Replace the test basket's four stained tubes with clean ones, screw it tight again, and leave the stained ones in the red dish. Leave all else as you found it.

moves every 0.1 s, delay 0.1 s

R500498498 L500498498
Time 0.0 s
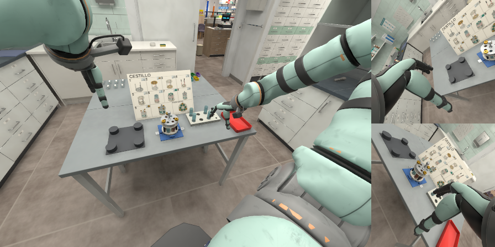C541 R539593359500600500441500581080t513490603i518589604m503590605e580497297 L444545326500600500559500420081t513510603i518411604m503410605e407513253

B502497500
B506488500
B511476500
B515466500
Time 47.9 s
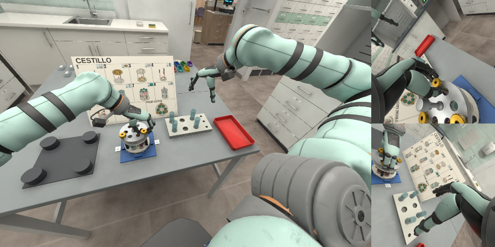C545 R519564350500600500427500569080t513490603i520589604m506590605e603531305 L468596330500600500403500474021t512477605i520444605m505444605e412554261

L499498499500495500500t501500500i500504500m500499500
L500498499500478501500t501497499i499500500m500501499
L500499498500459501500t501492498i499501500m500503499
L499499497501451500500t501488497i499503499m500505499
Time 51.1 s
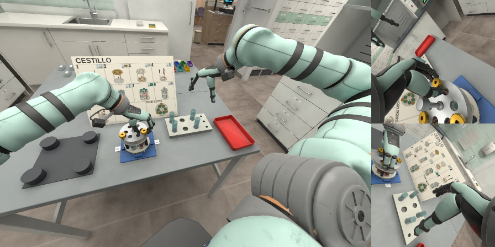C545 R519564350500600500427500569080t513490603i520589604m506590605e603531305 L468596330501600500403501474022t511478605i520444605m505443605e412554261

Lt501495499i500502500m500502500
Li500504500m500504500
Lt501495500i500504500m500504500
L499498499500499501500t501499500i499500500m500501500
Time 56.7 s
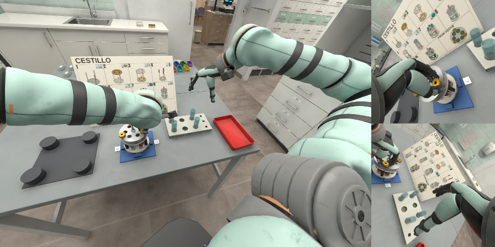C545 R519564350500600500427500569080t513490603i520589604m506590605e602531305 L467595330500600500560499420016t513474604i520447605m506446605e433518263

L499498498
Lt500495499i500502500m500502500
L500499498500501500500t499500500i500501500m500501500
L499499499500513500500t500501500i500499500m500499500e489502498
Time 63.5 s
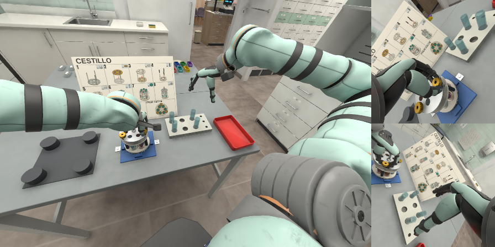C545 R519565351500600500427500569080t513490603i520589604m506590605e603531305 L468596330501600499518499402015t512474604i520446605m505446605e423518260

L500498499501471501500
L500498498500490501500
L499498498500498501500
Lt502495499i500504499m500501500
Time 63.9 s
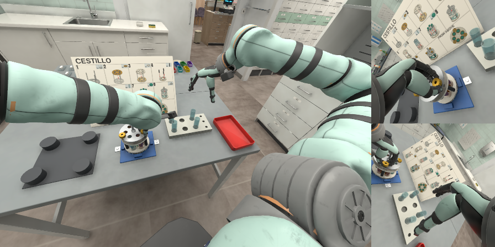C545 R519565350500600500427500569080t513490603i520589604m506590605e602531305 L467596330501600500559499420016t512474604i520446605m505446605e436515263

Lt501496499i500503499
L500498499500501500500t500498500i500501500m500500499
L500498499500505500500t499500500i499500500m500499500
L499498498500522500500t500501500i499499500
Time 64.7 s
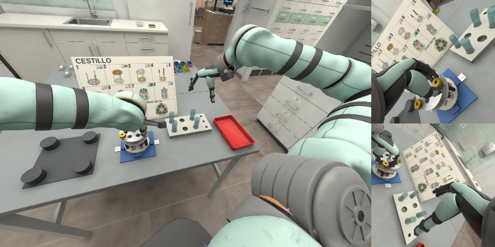C545 R519565350500600500427500569080t513490603i520589604m506590605e603531305 L468595330500600499512499401020t512476604i520444605m505444605e421520260

L500499499500551499500
L500499499501551499500m500501500
L500498499501551499500
L499498499500551499500
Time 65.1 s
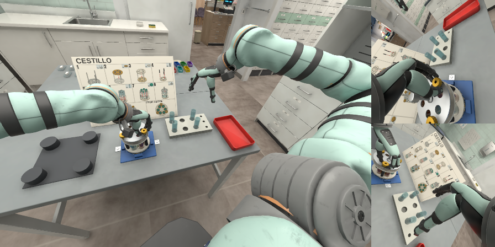C545 R519565350500600500427500569080t513490603i520589604m506590605e603531305 L468595330499600499439499421021t512477604i520443606m505444605e407535257

L500499499500547498500
L501499498500530498500
hold
hold
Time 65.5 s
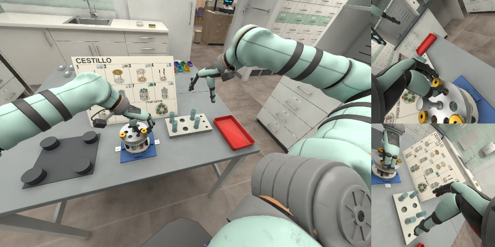C545 R519565350500600500427500569080t513490603i520589604m506590605e603531305 L468595330501600500404501473020t512477604i520443606m505444605e412551261

Lt501501500m500499501
Lt501497500i500503500m500502501
Li500502500m500501500
Lt501493499i500503499m500502499
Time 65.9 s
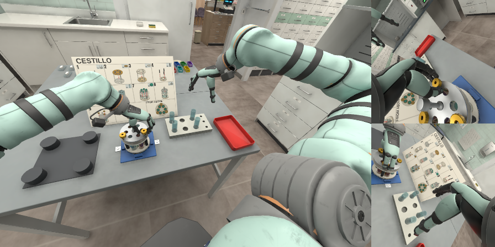C545 R519564350500600500427500569080t513490603i520589604m506590605e603531305 L468595330500600500404500474020t512477605i520444606m505444606e412551262

Lt501490497i499504498m500504498
L499499498500496500500i499504498
L499498499500478501500t501490497i499506499m500505498
L500498499500459501500
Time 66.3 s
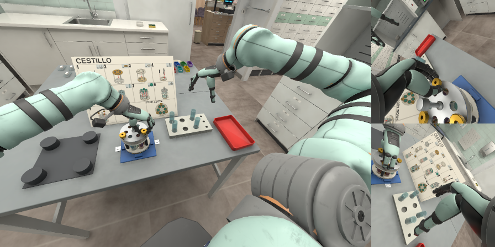C545 R519565350500600500427500569080t513490603i520589604m506590605e603531305 L467595330500600499404500471016t513473604i520446605m505445605e411551261

L500498498501450500500e490455490
L500498498501449500500
L500498498501450500500
L500497498500450500500
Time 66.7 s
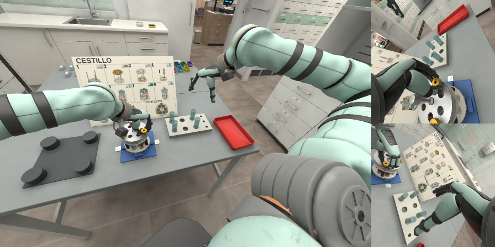C545 R519564351500600500427500569080t513490603i520589604m506590605e603531305 L468595330499600499445499417015t513473604i520446605m506446605e408533258

L500496498500449500500
L500496499501449501500
L500496499501449501500
L500496498501452501500e545494511
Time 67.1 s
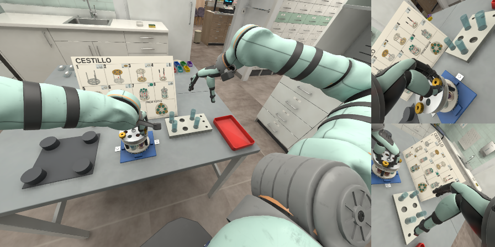C545 R519564350500600500427500569080t513490603i520589604m506590605e603531305 L468595330501600499518499402015t512474604i520446605m506446605e424516260

L500497498501470501500e527502508
L500498498500490501500
L499499498
hold
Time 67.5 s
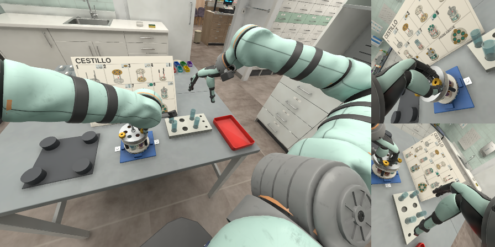C545 R519564350500600500427500569080t513490603i520589604m506590605e602531305 L467594330500600500560500420015t513474604i520446605m506446605e436515262

hold
L500497499
L500496499
hold
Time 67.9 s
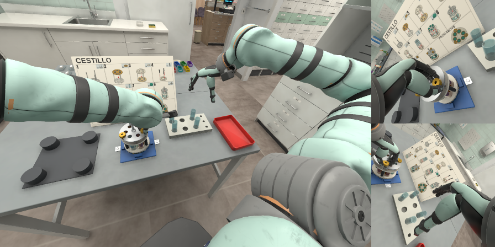C545 R519564350500600500427500569080t513490603i520589604m506590605e603531305 L468594330500600500560500420015t513474604i520446605m506446605e436515262

Lt500490497m500503499
hold
hold
Rt500505501i500492501m500494500 L501489498
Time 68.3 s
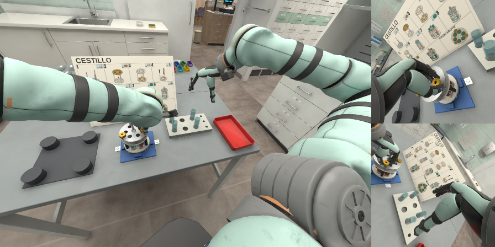C545 R519564350500600500427500569080t513490603i520589604m506590605e603531305 L468594330500600500560500420015t513474604i520446605m506446605e436514262

R498498498t500511501i500486501m500489500 L502479497
R489500498500497500500t500512501i500487500m500488500 L504469495500501500500
R479503497500494500500t500512500i500489500m500488500 L501466492500503500500
R466505497500491500500t500511500i500488500m500488500 L480479490500508500500
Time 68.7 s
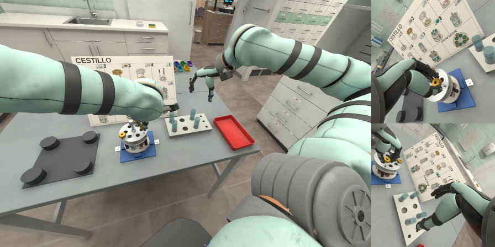C545 R517565350500600500426500567066t513499605i520576605m506580605e602530306 L469586329500600500559500419015t512474604i520446605m506445605e436510260

R455507497501488500500t500512500i500488500m500488500 L457496489500513500500
R447508497501487500500t500512500i500495500m500488500 L446505488500515500500
R445508496500486501500t500505500i500495500m500495500e456477525 L445507488500515500500
R447508496500486501500t500503500i500497500m500496500e454480522 L448510488499516500500
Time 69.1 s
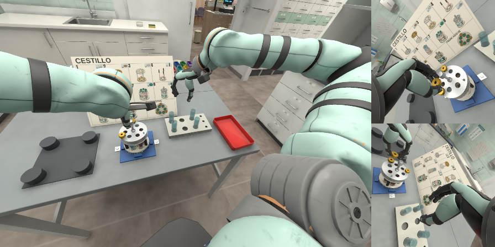C545 R499568350501600500416501554038t513513605i520563605m506565605e588520317 L454582326500600500544500410015t512474604i520446605m506445605e418508252

R449508496501486501500t500499500i500499500m500499500 L453515488499516500500
R449509496501485501500t501511498i500495499m500493498 L460526490500512500500
R448509496500485501500t500502500i500499500m500499500 L468536492500508500500
R450508497500487501500t500509498i500495499m500496499 L480545495
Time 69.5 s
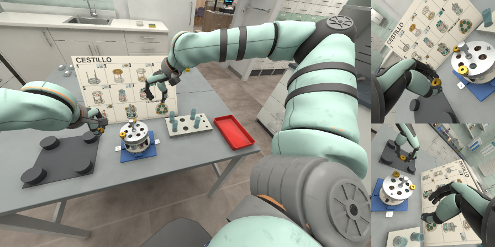C545 R476573349501600500406501535030t513517604i520560605m506560605e568514326 L433590322500600500523500403015t512474604i520446605m506445605e398518243

R455507497501488501500t499497501i500502501m500502501 L492549497
R466505497501491502500i500502500 L499544498
R477503497500494502500t500496501 L501536498
R489500497i500501500 L501524498e501518506
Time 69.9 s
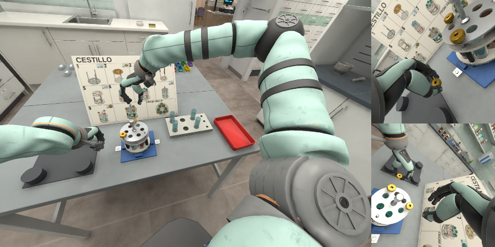C545 R457577348501600500402501517027t513520605i520559605m506559605e551516332 L428611320500600499520499402015t512473604i520446605m506445605e394532244

Rm500501500 L501515498
L501509499
L501507499
L500503499
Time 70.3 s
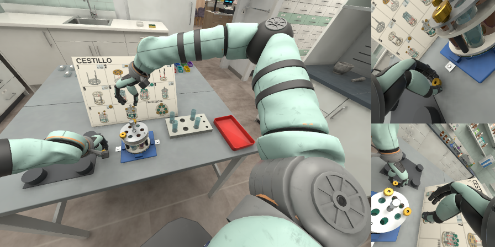C545 R454577348500600500401500515029t513518605i520561605m506561605e547517333 L428620321500600500520500402015t512473604i520446605m506445605e393538246

L500500499
R500498499
hold
hold
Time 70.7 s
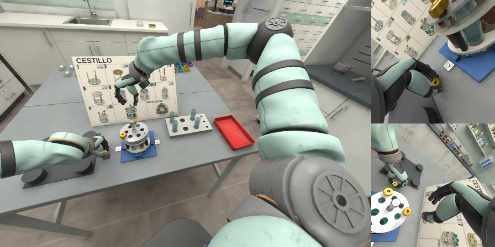C545 R454577349500600500401500515029t513518605i520561605m506561605e547517333 L428621321500600500520500402015t512474604i520446605m506445605e394539246

hold
R500498498 L500499499t502490497m499504499
R500497498 L501499499
hold
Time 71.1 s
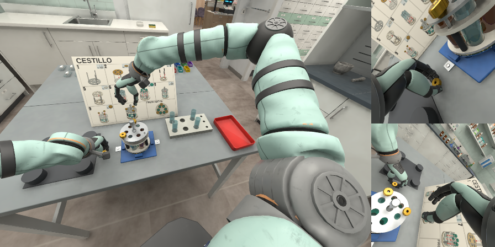C545 R454577348500600500401500515029t513518605i520560605m506561605e547517333 L428621321500600500520500402015t512473604i520446605m505445605e394539246

hold
hold
R502507495 L500500499t501495499i500503499m500502500
R503517491 Lt499500500i501500500m501500500
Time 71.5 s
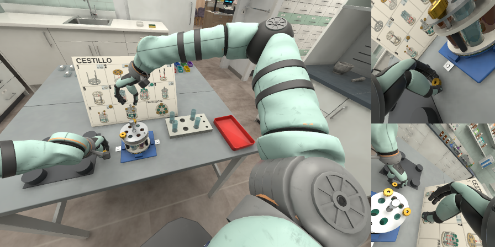C545 R454577348500600500401500515029t513518605i520561605m506561605e547517333 L428621321500600500520500402015t513473604i520446605m505446605e394539246

R503524489e496504502 Lt500501500i500499500m500499500
R504528489500499500500e494504502 L500497499t500501500i499498500m500498500
R503524491e495507503 L500488499t500502500i499497500m500498500
R502518494 L500476499t500503500i500497500m500497500
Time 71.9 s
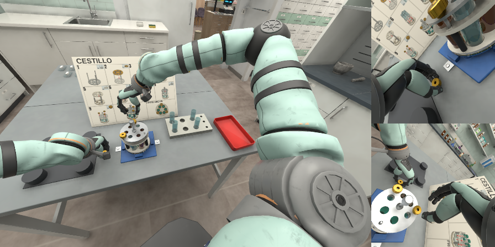C545 R455588345500600500401500514030t513518605i520560605m506561605e547519333 L428621321500600500520500402018t512475604i520445605m505444605e394539246

R501515496 L501462499t500506500i500495500m500496500
R500512498 L500451498
R500507498 L497447498i500498500e502464488
L492446497
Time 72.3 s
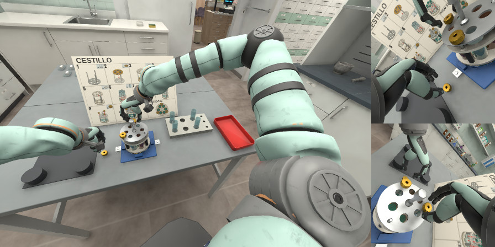C545 R455595343500600499401500514030t513518605i520560605m506561605e545521334 L428606321500600500520500402028t512480604i520440605m505440605e393529243

L481450494500499500500
L469457491500498500500
L458467488500497500500
L452476487500496500500
